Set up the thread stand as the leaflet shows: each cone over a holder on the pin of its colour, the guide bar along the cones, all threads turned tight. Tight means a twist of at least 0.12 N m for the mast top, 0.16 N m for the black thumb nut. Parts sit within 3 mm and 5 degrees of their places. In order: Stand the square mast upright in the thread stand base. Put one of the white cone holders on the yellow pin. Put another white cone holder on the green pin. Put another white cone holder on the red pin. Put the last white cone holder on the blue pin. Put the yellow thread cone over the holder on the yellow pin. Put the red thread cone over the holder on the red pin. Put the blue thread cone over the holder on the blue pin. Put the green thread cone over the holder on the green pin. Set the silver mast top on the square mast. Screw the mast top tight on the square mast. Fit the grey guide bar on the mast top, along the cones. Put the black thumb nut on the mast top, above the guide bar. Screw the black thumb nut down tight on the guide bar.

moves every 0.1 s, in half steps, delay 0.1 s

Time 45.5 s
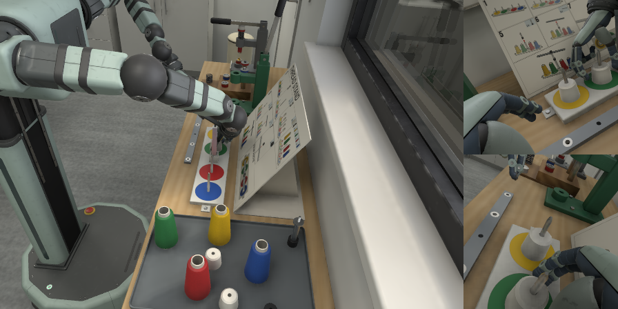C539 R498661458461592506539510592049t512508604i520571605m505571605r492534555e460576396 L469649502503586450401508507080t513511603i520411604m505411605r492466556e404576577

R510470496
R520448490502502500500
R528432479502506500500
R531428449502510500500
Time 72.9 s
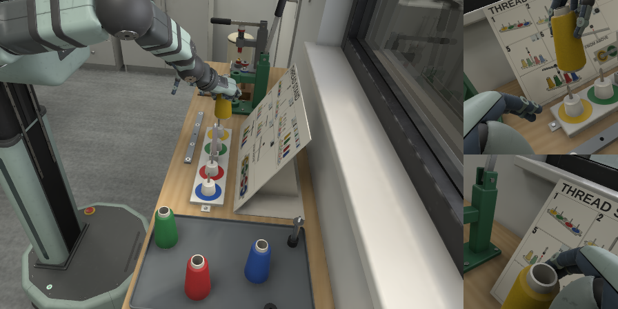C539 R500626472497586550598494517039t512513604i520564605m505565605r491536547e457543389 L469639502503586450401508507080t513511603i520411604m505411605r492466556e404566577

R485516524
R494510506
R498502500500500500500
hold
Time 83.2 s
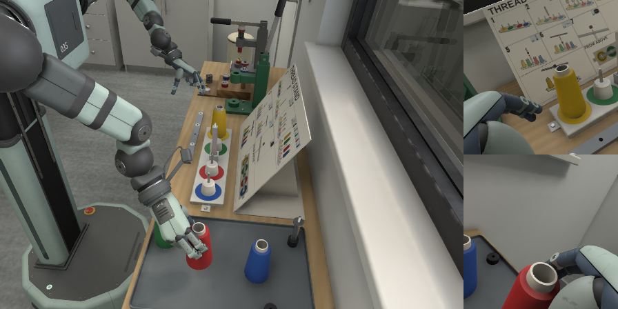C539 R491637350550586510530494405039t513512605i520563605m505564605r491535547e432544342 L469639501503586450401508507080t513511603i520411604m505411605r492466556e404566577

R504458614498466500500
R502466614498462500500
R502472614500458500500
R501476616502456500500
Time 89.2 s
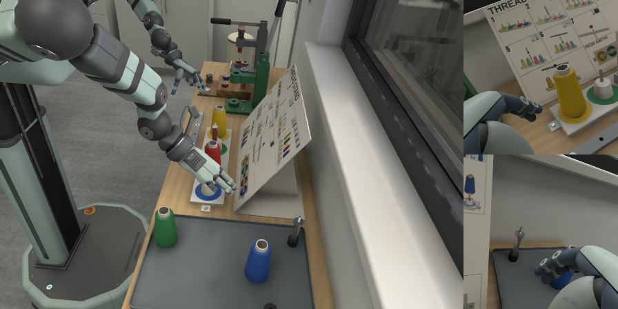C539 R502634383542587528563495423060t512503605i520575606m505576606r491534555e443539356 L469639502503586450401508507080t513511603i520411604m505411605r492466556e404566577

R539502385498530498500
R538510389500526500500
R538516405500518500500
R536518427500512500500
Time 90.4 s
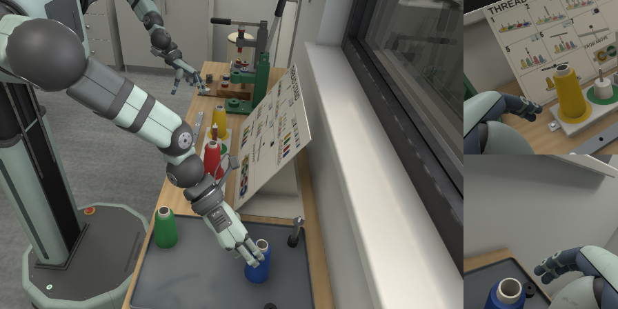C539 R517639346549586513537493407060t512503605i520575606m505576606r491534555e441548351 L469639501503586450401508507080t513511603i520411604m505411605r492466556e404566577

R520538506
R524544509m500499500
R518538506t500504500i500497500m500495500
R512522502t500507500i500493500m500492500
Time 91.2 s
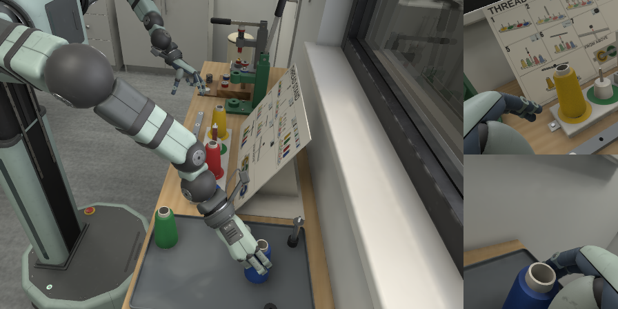C539 R523650348549586513537493407042t513511605i520566606m505566606r491534555e447557357 L469639502503586450401508507080t513511603i520411604m505411605r492466556e404566577

Rt500502499m500497498
Rt500508499i499495499m500493498r500500499
Rt501517498i499493499m500491498r500500497
Rt501518497i499493499
Rt501519497i500492499m500490498
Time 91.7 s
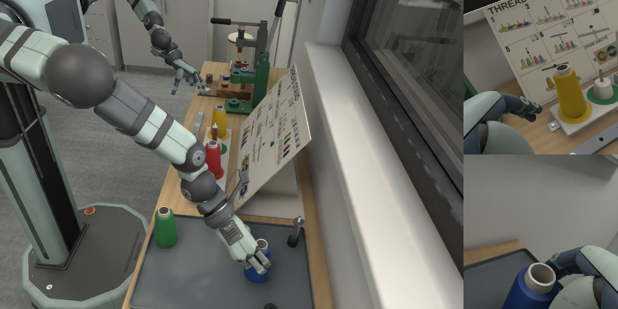C539 R523650348549586513537493407040t513511604i520563605m505563605r491534554e447557357 L469639502503586450401508507080t513511603i520411604m505411605r492466556e404566577

Ri499491499r500500498
Rr500500498
Rr500500498
R498496500
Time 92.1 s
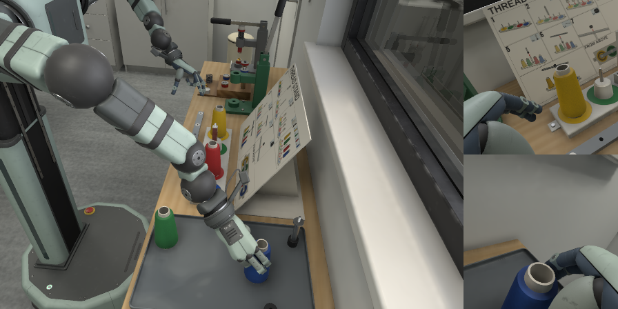C539 R523650348549586513537493407039t513511604i520563605m506563605r491534551e447557357 L469639502503586450401508507080t513511603i520411604m505411605r492466556e404566577

R498484500r500501498
R496468504500498500500
R488448520500496500500
R477430540500494500500r500501498
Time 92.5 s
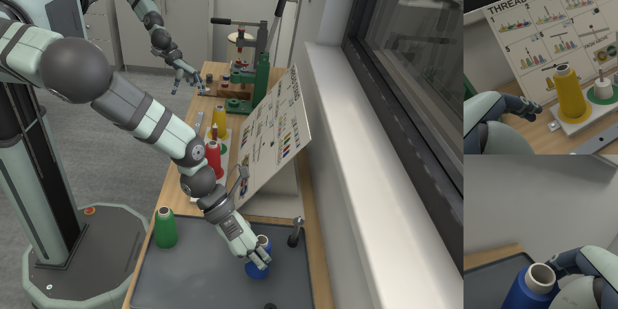C539 R523646349548586514538493408039t513511604i520563606m506563606r491535549e447555356 L470639501503586450401507507080t513511603i520411604m505411605r492466556e404566577

R465426567500490500500
R454434589500486500500
R448446599500480500500
R446456603500478500500
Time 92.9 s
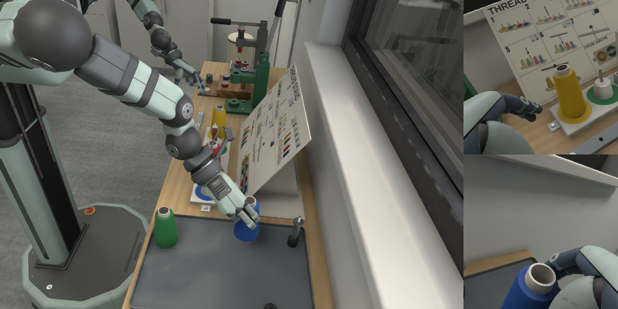C539 R515632364547586518546493411039t513511604i520563606m506563606r491536547e443542355 L469639502503586450401508507080t513511603i520411604m505411605r492466556e404566577

R446468605500478500500e505474524
R446474609500478500500
R442482611500480500500
R444490607500484500500
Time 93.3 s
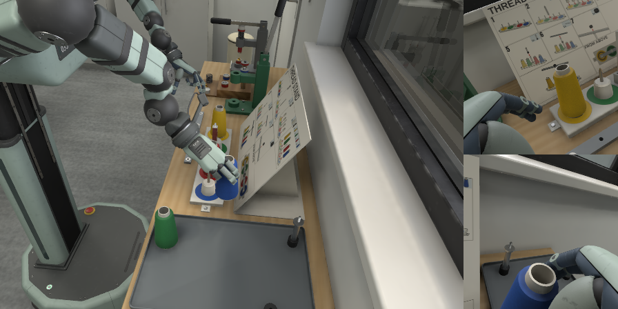C539 R503625388544586525560493420039t513511604i520563606m506563606r491536547e444535360 L469639501503586450401508507080t513511603i520411604m505411605r492466556e404566577

R450504593500488500500
R458514575502492500500
R473520547502496500500
R486520522500498500500
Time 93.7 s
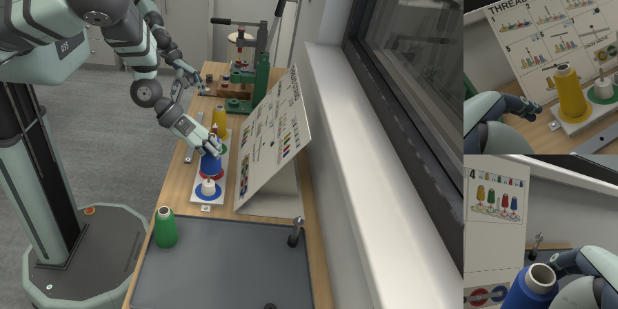C539 R494626407542586529566493425039t513511604i520563606m506563606r491536547e451534378 L469639502503586450401508507080t513511603i520411604m505411605r492466556e404566577

R492512506
hold
hold
R498498500
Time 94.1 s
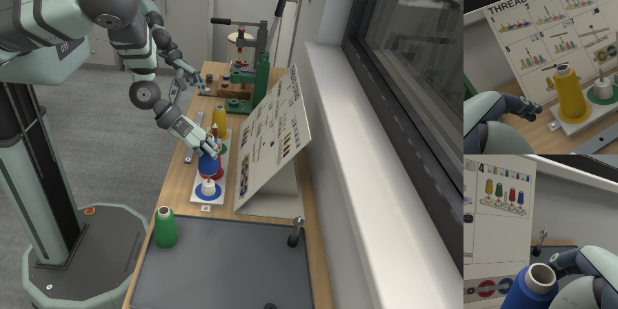C539 R493629408542586529566493426039t513511604i520563606m506563606r491536547e453536383 L469639502503586450401508507080t513511603i520411604m505411605r492466556e404566577

hold
R502500496500500502500
R502504494500500504500
R500514494
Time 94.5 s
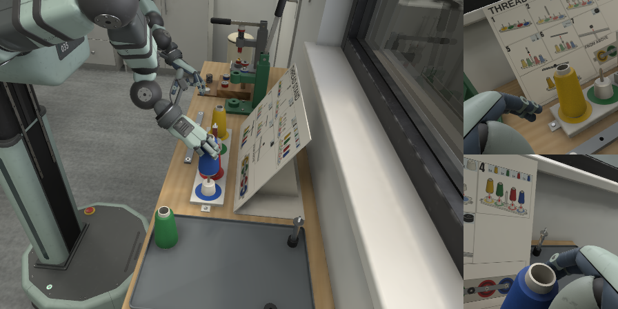C539 R493629408541587529566493426039t513511604i520563606m506563606r491536547e453536382 L469639502503586450401508507080t513511603i520411604m505411605r492466556e404566577

R498526496500500502500
R498542498
R498556500e516550500
R498560500
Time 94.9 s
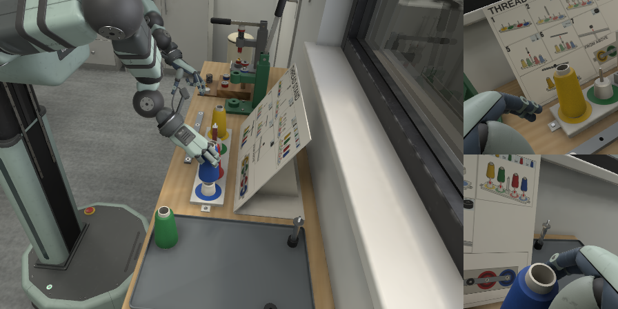C539 R493636408539587528567494426039t513511604i520563606m506563606r491536547e455540382 L469639502503586450401508507080t513511603i520411604m505411605r492466556e404566577

R498554498
R496538498
R496522498t500514498i500494499m499493498
R496510498t500505500i500498500m500498500
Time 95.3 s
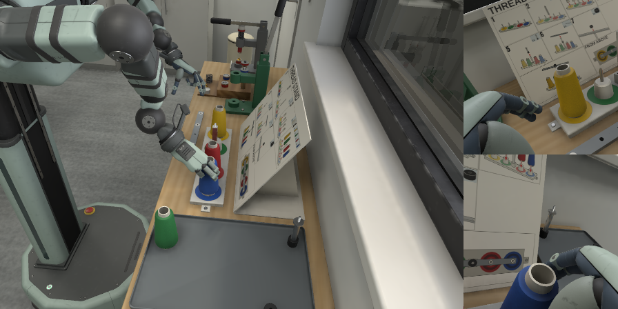C539 R493647408539587529567494426039t513511604i520563606m506563606r491536547e457550383 L469639502503586450401508507080t513511603i520411604m505411605r492466556e404566577

R498502498t500499500i500501500m500501500
hold
Ri500501500m500501500
Rt500499500i500501500m500501500
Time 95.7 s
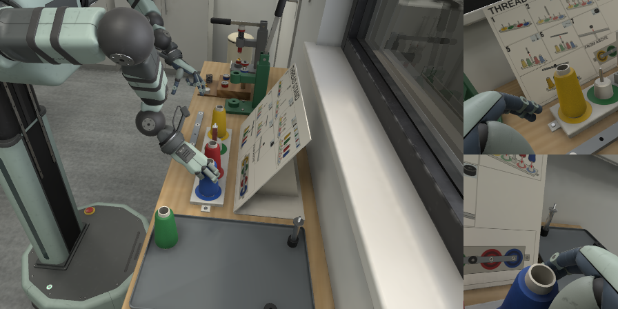C539 R493648408539587529567494426042t513509605i520564606m505565606r491536547e458552384 L469639502503586450401508507080t513511603i520411604m505411605r492466556e404566577

Rt500497500i500503500m500503500
Rt500494500i500508500m500508500r500499502
Rr500499504
Rt500498500r500499504
Rt500501500r500499505
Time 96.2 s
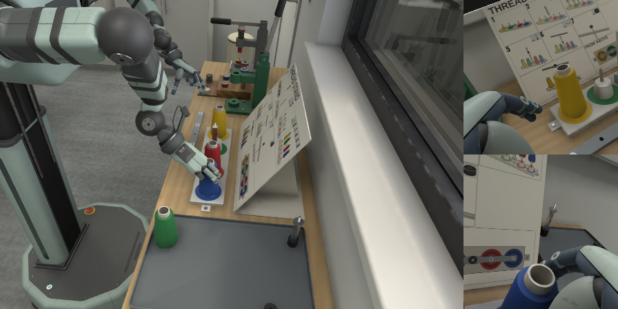C539 R493648408539587529567494426053t513505605i520571606m506571606r491535549e458552384 L469639502503586450401508507080t513511603i520411604m505411605r492466556e404566577

Rr500499504
Rr500499504
hold
hold
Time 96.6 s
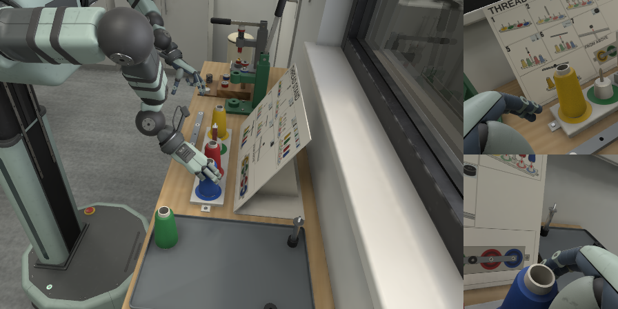C539 R493648408539587529567494426054t513506605i520572606m506573606r491534555e458552384 L469639502503586450401508507080t513511603i520411604m505411605r492466556e404566577

R492488496
R486474490
R480454482
R479440472500502500500t500498500i500503500m500502500
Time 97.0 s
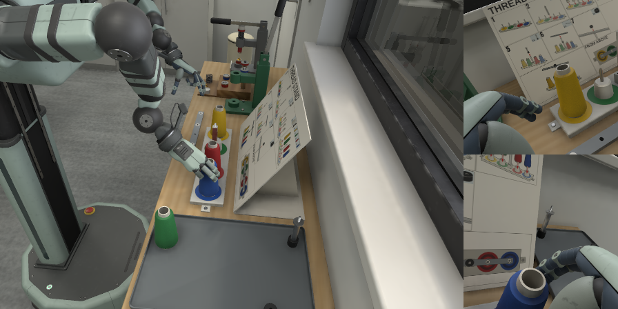C539 R492644407539587529567494426054t513506605i520572606m506573606r491533555e457550383 L469639502503586450401508507080t513511603i520411604m505411605r492466556e404566577

R497436458500506500500t500497500m500503500
R521442442500510502500
R540454427498512504500
R544466417498514504500
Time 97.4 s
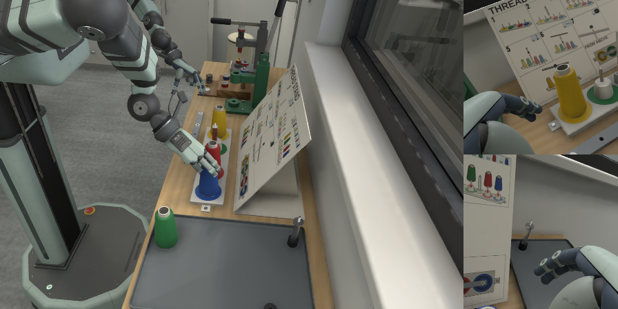C539 R493631397540588526563495422059t512503605i520575606m506575606r491533555e451538373 L469639502503586450401508507080t513511603i520411604m505411605r492466556e404566577

R522480418498516502500
R490492426496516502500e475498457
R449500433496518504500
R417508438496522504500
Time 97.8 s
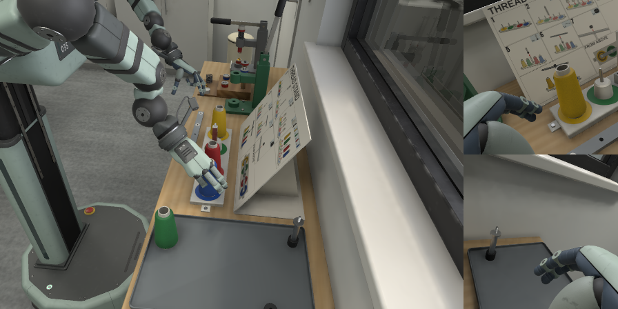C539 R495628380540589520553494416059t512503605i520575606m506576606r491533555e444534361 L470639502503586450401508507080t513511603i520411604m505411605r492466556e404566577

R399514448498522504500
R397518458498518502500e514504518
R407522468498512502500e529500547
R424522476498508502500e537502561
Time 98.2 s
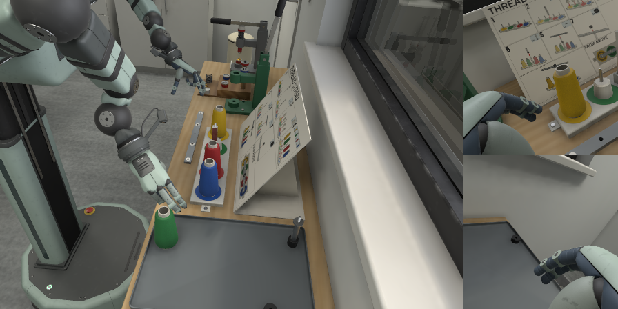C539 R474631369541591512541494409059t512503605i520575606m506576606r491533555e443534360 L469639501503586450401508507080t513511603i520411604m505411605r492466556e404566577

R450520485500506502500e531510553
R472516493e523514541
R486510498
hold
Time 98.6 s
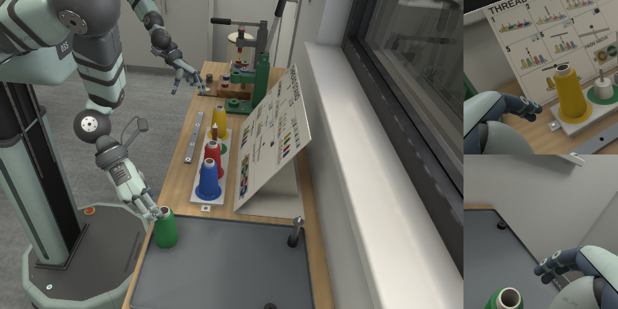C539 R465635366540591511538494408059t512503605i520575606m506576606r491533555e449536371 L469639502503586450401508507080t513511603i520411604m505411605r492466556e404565577

hold
hold
R504512500498502500500
R512526502
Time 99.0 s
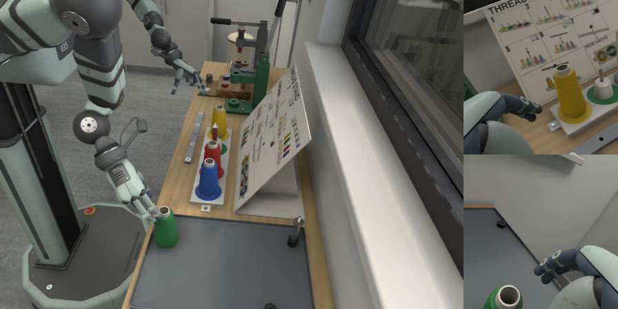C539 R465635366540591510538494408059t512503605i520575606m506576606r491533555e450536371 L469639502503586450401508507080t513511603i520411604m505411605r492466556e404565577

R518540504
R520546504t500501500m500499500
R514538504t500505500i500496500m500495500
R508524502t500508500i500493500m500492500
